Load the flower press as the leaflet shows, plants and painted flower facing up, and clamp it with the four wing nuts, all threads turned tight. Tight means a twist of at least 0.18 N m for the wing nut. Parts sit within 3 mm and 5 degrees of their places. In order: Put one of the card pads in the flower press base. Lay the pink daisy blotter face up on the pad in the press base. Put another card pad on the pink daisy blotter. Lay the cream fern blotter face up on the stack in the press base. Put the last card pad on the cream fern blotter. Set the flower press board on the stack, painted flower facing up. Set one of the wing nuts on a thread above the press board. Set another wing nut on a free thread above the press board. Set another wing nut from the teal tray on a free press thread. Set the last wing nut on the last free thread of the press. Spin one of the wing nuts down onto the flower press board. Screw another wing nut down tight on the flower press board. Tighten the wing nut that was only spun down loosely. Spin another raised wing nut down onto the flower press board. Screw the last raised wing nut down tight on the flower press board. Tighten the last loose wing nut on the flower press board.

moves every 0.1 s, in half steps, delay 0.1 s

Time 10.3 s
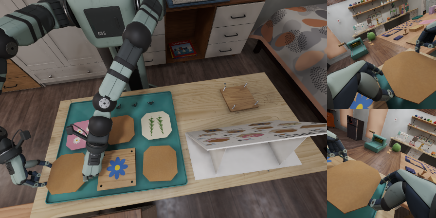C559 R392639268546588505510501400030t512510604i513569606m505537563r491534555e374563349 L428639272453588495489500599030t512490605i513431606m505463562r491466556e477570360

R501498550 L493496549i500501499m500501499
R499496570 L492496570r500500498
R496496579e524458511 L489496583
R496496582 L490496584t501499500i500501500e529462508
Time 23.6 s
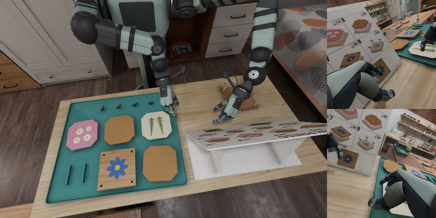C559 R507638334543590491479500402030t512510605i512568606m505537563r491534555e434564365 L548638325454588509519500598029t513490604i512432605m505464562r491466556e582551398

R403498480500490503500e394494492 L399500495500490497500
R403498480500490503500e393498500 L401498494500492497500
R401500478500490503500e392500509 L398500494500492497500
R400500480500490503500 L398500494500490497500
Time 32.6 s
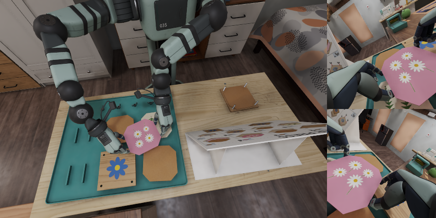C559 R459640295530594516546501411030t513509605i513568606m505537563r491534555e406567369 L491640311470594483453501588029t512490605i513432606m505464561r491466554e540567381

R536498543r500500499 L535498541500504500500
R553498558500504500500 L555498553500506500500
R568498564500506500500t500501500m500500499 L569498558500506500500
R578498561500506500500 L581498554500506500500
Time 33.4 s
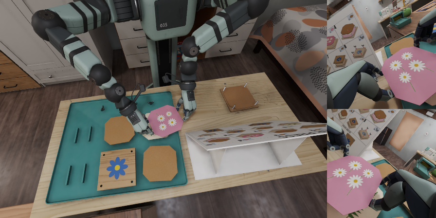C559 R484640315531594514540501408030t512509604i513567606m505537561r491534554e408563368 L517640328469594485459501591029t512490605i513432606m505464561r491466554e571558383

R591498541499508498500 L593498534502506499500
R589500542500506500500 L592500532502506499500
R589500542500506500500 L590500533500508500500
R591500541500506500500 L590500533500508500500
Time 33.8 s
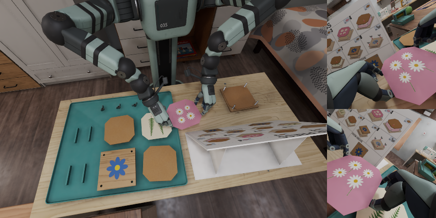C559 R504641323532594512535500406030t511509604i512568606m505537561r491534554e421562361 L537640335469594487464501593029t512490605i513432606m505464561r491466554e592556392

R591498541500506500500 L592498532500508500500e588516576
R589498542500508500500e595498481 L589498532500508500500
R589500542500508500500e598506486 L590500533500506500500
R589500542500506500500 L589498532500506500500
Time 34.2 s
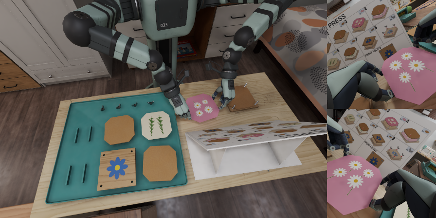C559 R524641332532594511530501405030t511509604i512568606m505537561r491534554e441560356 L558640342468594489470501595029t512490605i513432606m505464561r491466554e611559409

R588498540499506498500 L586498532500508500500
R588500540499508498500 L587500533499508498500
R588500540500508500500 L589500532499508498500
R588498540500508500500 L588498530500506500500
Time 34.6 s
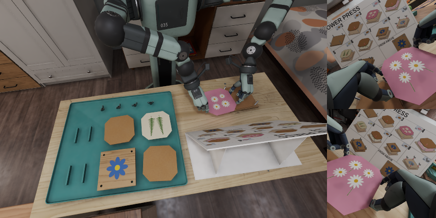C559 R543641341533594509525500403030t511509604i512568606m505537561r491534554e463561356 L578640349468594490474502597029t512490605i513432606m505464561r491466554e623563429

R585498540500506500500 L586498532502506499500
R584500538499506498500e590518536 L586498532502508499500
R576502535499506498500e580524536 L575502527502506499500
R557510527500506500500e559522533 L556510519502504499500
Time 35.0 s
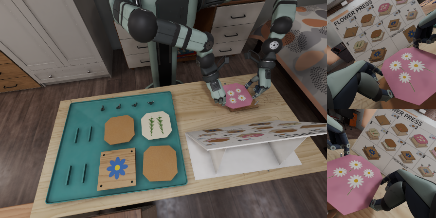C559 R563642349534594507520500402030t511509604i512568606m505537561r491534554e484563362 L598640355467594491480502598029t512490605i513432606m505464561r491466554e628569446

R535512516e541520523 L534512514502504499500
R514506504 L513508507
hold
hold
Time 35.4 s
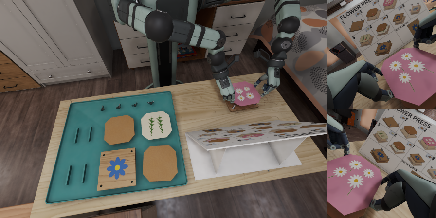C559 R572644353534594506517500402030t511510604i512568606m505537561r491534554e493566367 L607642358467594492482502598029t512490605i513432606m505464561r491466554e628572451

hold
R498498501 L496498501500500500500
hold
hold
R496502508500500503500 L496504508500500503500
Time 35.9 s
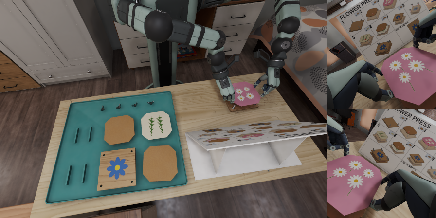C559 R572644353534594506517500402030t511510604i512568606m505537561r491534554e493566367 L607642358467594493482502598029t512490605i513432606m505464561r491466554e628572451

R496504514499500506500 L494510515499500506500
R497506512 L494512512
R498508507 L497510505
R497510502 L496510501
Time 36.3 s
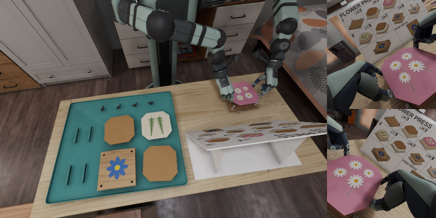C559 R571645355531595506518500402030t511510604i512568606m505537561r491534554e495567368 L606645360465593492482502598029t512490605i513432606m505464561r491466554e628573453

R497512500 L496512501
R497518500 L496516501
R498520501 L498520501
R496514501 L501514502
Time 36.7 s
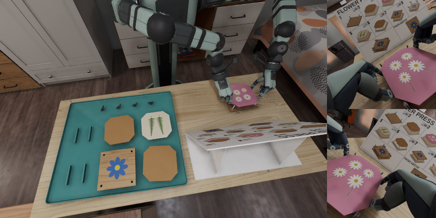C559 R571649355531595506518500402030t511510604i512568606m505537561r491534554e495569368 L606648360465593492482501598029t512490605i513432606m505464561r491466554e628574452

R493506501 L504504502
R490504500 L504502502
R489506499i500499500 L505502503
R486506498 L507502502
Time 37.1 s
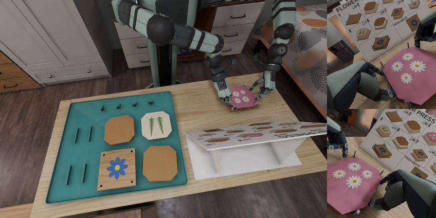C559 R571650355532595506518500402030t512509605i513568606m505537561r491534554e495569368 L607650360465593492482501598029t512490605i513433606m505464561r491466554e628574451

R486502498i500501500m500500501r500500501 L508496504i499499500m500500501r500500501
R490480500i500501500 L505476503
R494452502 L500452503
R496442501 L497442502
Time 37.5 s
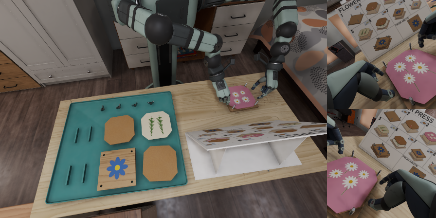C559 R569647354532595506517501402030t513510605i513568606m505537562r491534555e493568367 L609647361465593492482501598030t512490605i512432606m505464562r491466555e628574453

R496446501 L498446504
R496466501 L500466503
hold
R500498500
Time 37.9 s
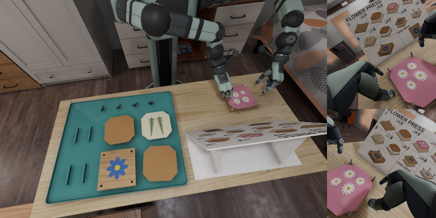C559 R568638355531595506517500402030t512510605i513568606m505537562r491534555e492562367 L609638361465593492482502598030t512490605i512432606m505464562r491466555e628573456

hold
hold
hold
R495498504 L496498501
R494498502 L494498499
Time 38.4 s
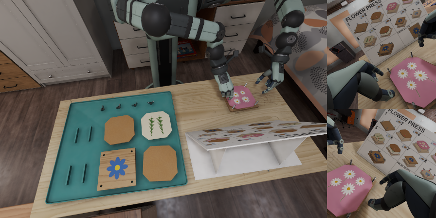C559 R569638354531595506517500402030t512510605i513568606m505537562r491534555e492562367 L609638361465593492482501598030t512490605i512432606m505464562r491466555e628573456

hold
hold
hold
B501496495
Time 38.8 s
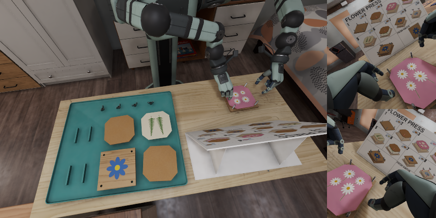C559 R568638354531595506517500402030t513510605i513568606m505537562r491534555e491561367 L609638361465593492482501598030t512490605i512432606m505464562r491466555e628573455

B505485481
B510472465
B512464456
B510467460
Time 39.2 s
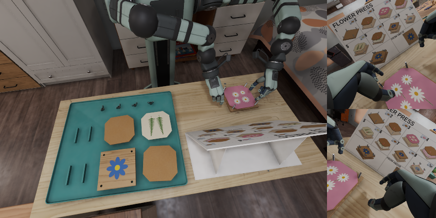C559 R554638345531595503510500401030t513510605i513568606m505537562r491534555e480561364 L594638348464593495489501599030t512490605i512432606m505464562r491466555e622573444

R498498504 B506480475
hold
hold
hold
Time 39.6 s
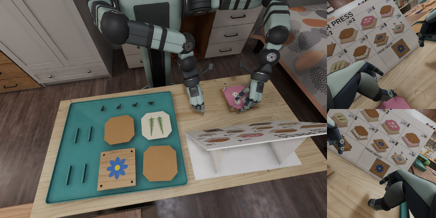C559 R538638338532595502504500400030t512510605i513568606m505537562r491534555e465561361 L579638338465594497496501600030t512490605i512432606m505464562r491466555e612573430

hold
hold
hold
hold
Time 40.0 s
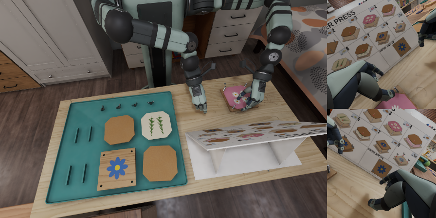C559 R539638338532595502504500400030t512510605i513568606m505537562r491534555e465561361 L581638338464593497495501600030t512490605i512432606m505464562r491466555e613573430

hold
hold
hold
R466500489500500497500 L464498490501500494500
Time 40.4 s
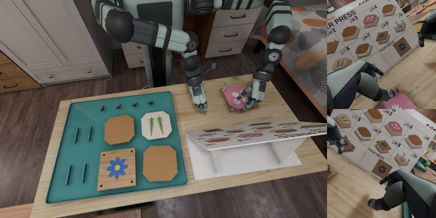C559 R540638338532595502504500400030t512510605i513568606m505537562r491534555e465561361 L581638339464593497495501600030t512490605i512432606m505464562r491466555e613573430

R435500480499500496500 L433500479501500489500
R414500471501500494500 L410500469502500483500
R403502467501500494500 L402500466501500482500
R400502467499500493500 L397500466501500482500
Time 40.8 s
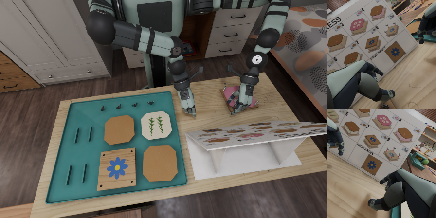C559 R525639333535594502504500400030t512510605i513568606m505537562r491534555e453560356 L566638333473596498496501600030t512490605i512432606m505464562r491466555e610566419

R400502467499500493500e385506486 L397500466501500482500
R400502467501500494500e384512495 L397500466501500482500
R400502467501500494500 L397502466501500482500
R400502467499500493500 L397502466501500482500e394478401
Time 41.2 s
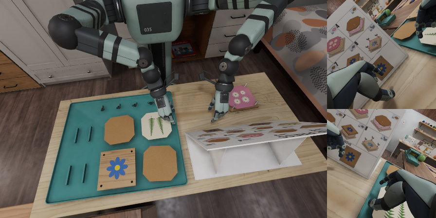C559 R504639325539592502504500400030t512510605i513568606m505537562r491534555e428560354 L544639325487599499496500600030t512490605i512432606m505464562r491466555e595555394

R400502467499500493500 L399500465501500482500e385486412
R401502468501500494500 L399500465501500482500e374492424
R403500464501500494500 L399502462501500482500e368500436
R415500450499500493500 L410500451501500482500e375510451
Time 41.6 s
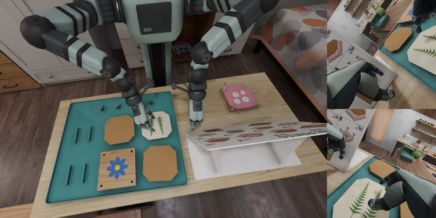C559 R482640317544590502504500400030t512510605i513568606m505537562r491534555e404563359 L522640317501600500496500600030t512490605i512432606m505464562r491466555e570551375

R430500433 L426500436500500484500
R460502417500500497500 L460502417
R492500402 L492500402500500497500
R511498397 L512500396
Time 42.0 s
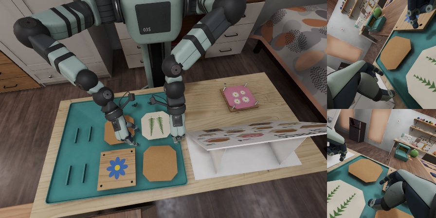C559 R469640301547588502504500400030t512510605i513568606m505537562r491534555e394566364 L509640301511599501495500600030t512490605i512432606m505464562r491466555e546555367

R514498402498500501500 L515500399
R509506424 L512508422
R505512448 L509516447
R503508475 L506512472
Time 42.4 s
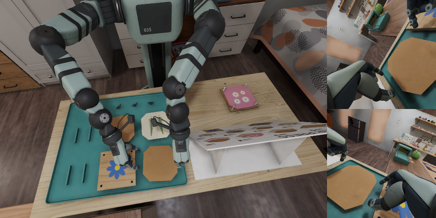C559 R471642281547588502504500400030t512510605i513568606m505537562r491534555e406569357 L511642281511599502495499600030t512490605i512432606m505464562r491466555e533566364

hold
hold
hold
R501498502
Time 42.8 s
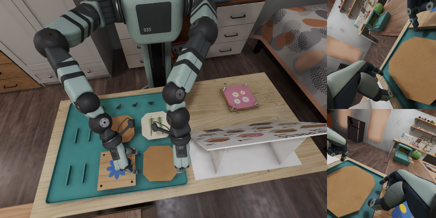C559 R471643279547588502504500400030t512510605i513568606m505537562r491534555e409570356 L511643279511599501496500600030t512490605i512432606m505464562r491466555e530571364

hold
L505500503
L507500505
hold
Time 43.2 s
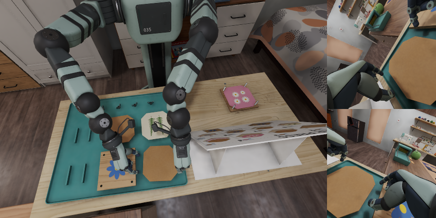C559 R471643279547588502504500400030t512510605i513568606m505537562r491534555e409571356 L511643278511599501496500600030t512490605i512432606m505464562r491466555e530571364

hold
hold
R503516508 L500512510498502501500
R506534511e506530495 L498524517
R505536509 L500528513
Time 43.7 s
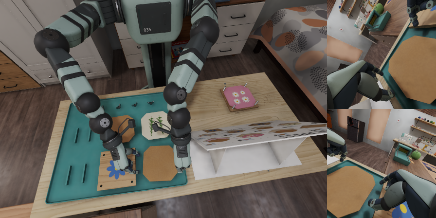C559 R472644279547588502504500400030t512510605i513568606m505537562r491534555e409571356 L511645279511599500496500600030t512490605i512432606m505464562r491466555e531571364

R501528504500500500500 L502526506
R501514502 L501516504
R502504503
R508498504 L501498504
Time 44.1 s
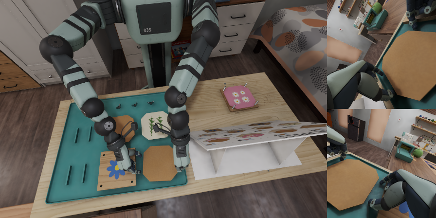C559 R472651280547588502504500400030t512510605i513568606m505537562r491534555e410576355 L511650280510599500496500600030t512490605i512432606m505464562r491466555e532573363

R512498503 L498498504
R512498503 L495498504
R511498504 L495498504
hold
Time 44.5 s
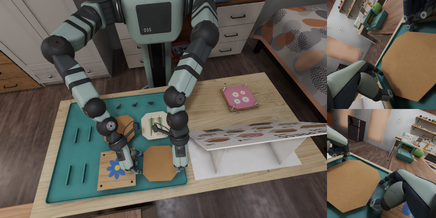C559 R474651280547588502504500400030t512510605i513568606m505537562r491534555e411576355 L510650280510599500496500600030t512490605i512432606m505464562r491466555e531574363

R504494502 L498496504
R504476502 L500476503
R502456503t501500500 L501454504i501499499
R502444503 L499446506
